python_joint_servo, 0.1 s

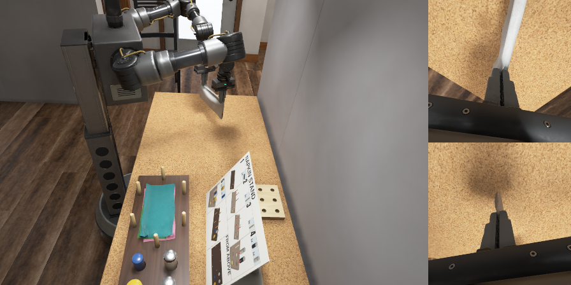R joints 105 11 -113 99 -68 12 77, 511 -96 201, 0 -1 -100, -99 -17 0, 2. L joints 104 14 -110 108 -70 8 102, 477 104 202, 0 0 -100, -99 -16 0, 2. Torso joints 794. Base. Camera 34 -1201 934, 29 70 -65, 94 -33 6
right.servo_j([1.833, 0.195, -1.974, 1.728, -1.192, 0.202, 1.349])
right.gripper.move(0.002)
left.servo_j([1.820, 0.250, -1.923, 1.889, -1.218, 0.139, 1.785])
left.gripper.move(0.002)
torso.move(0.794)
base.move(0.000, 0.000, 0.000)

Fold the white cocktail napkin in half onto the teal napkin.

right.servo_j([1.860, 0.234, -1.969, 1.794, -1.196, 0.204, 1.303])
right.gripper.move(0.001)
left.servo_j([1.843, 0.219, -1.901, 1.960, -1.218, 0.152, 1.966])
left.gripper.move(0.000)
